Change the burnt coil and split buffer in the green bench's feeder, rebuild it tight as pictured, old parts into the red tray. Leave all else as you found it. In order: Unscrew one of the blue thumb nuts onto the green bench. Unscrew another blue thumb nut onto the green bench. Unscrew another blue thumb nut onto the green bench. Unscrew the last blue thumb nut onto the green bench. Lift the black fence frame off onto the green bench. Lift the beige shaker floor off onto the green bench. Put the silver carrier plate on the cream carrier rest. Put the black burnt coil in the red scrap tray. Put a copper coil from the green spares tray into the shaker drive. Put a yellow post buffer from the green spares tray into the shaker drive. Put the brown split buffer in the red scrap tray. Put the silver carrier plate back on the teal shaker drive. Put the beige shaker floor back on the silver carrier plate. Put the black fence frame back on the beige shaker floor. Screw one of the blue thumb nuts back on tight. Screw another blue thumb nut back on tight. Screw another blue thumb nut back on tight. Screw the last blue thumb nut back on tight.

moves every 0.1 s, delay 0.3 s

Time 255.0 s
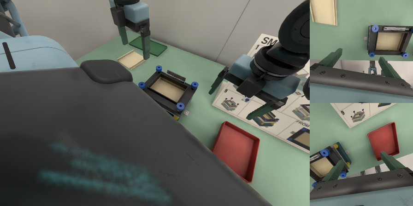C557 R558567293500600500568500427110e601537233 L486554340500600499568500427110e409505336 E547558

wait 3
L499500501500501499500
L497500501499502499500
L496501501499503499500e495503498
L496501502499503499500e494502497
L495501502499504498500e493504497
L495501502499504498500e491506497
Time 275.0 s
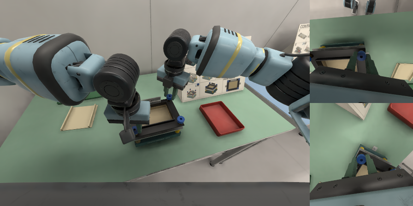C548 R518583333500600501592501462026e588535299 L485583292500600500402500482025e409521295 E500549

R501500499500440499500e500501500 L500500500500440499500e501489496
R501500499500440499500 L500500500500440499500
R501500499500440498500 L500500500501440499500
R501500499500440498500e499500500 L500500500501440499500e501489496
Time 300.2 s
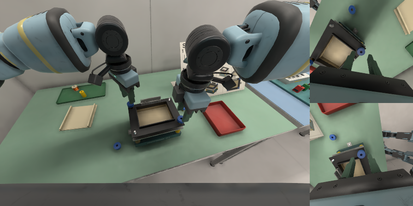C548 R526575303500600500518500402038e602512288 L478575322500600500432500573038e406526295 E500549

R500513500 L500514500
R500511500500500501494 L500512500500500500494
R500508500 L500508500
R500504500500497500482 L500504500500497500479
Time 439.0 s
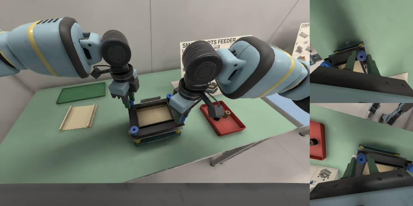C548 R526581303500600500437500422032e602539294 L478582322500600500510500599031e406519293 E500549

hold
hold
hold
R500500500500519500483 L500500500500520500483
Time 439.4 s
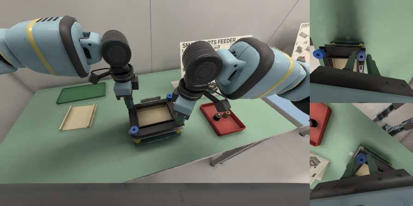C548 R526581303500600500451500413032e602539294 L478581322499600500493500600031e407519293 E500549

R500500500500540500500e500495500 L500500500500540501500
R500500500500553500500 L500501500499552501500
R500500500500557500500 L500501500499557501500e498507501
R500500500500559500500 L500501500499559501500
R500500500500560500500 L500500500500560501500e498504500
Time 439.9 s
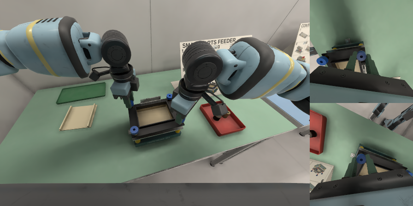C548 R526581303500600500422500437025e602538294 L478581322499600501531500595026e406521294 E500549

R500500500500560500500 L500500500499560501500
R499500500500560501500e502495499 L500500500499560501500
R499500500500560501500 L500500500499560501500
R499500500500560501500 L500501500500560501500e500504501
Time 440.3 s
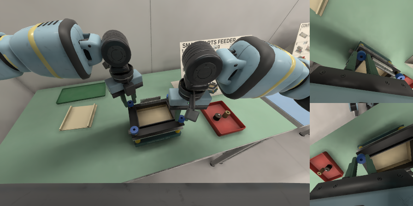C548 R526582303500600500402500520025e602537293 L478582322500600501593500537026e406524294 E500549

R499500500500560501500e502495499 L500501500500560501500
R499500500500560501500 L500500500500560501500
R498500500500560501500 L500500500500560502500
R498500501500560501500e500495500 L500501500500560502500e501504501
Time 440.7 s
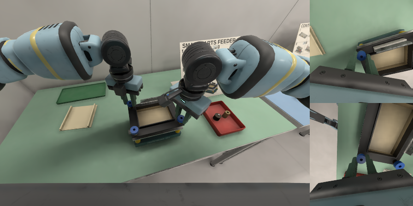C548 R526582303501600500454500589025e603534293 L478581322500600500587500451025e405526294 E500549

R498500501500560501500 L500501500500560501500
R498500501501560501500 L499501500500560501500
R498500501501560501500e501494499 L499501500499560501500e500503500
R499500501501560501500 L499501500499560501500
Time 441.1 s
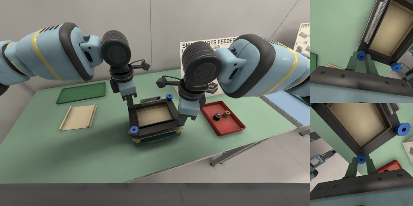C548 R526581303501600499539500592025e603532293 L478581322500600500517501401025e405528295 E500549

R499500502501560501500 L500501500500560501500
R499500502501560501500e501494499 L500501500500560502500e502503501
R499500502501560501500 L499501500499560502500
R499500502501560501500 L499501500499560501500
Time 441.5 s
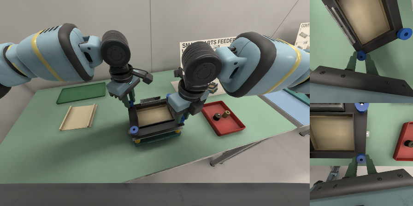C548 R526582303501600500596500527025e603531293 L478582322500600501434501425025e405531295 E500549

R499500502501560501500e500493499 L500501500499560501500e502503501
R499500502501559501500 L500500500499559502500
R500500502501555501500 L500500500500555502500
R500500501501544500514e500494499 L500500500500544501515e500501500
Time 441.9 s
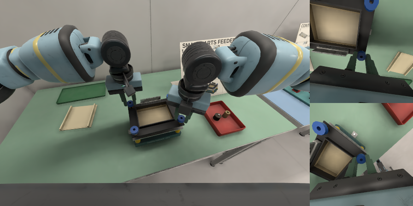C548 R526582303500600499582499443025e603528292 L478582322500600501400500504025e405532295 E500549

R500500501501509500509 L500500500500509500509
R500500501501472500500 L500500500500472500500
R500500500500451500500 L500501500501451500500e501496500
R500500500500443500500 L500500500501443500500
